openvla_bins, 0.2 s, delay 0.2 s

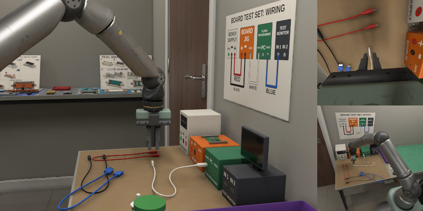R -17 133 1057, 0 99 16, 100 -1 7, 14. Camera 365, 0 -99 -16

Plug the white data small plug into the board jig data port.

129 130 128 128 127 135 32
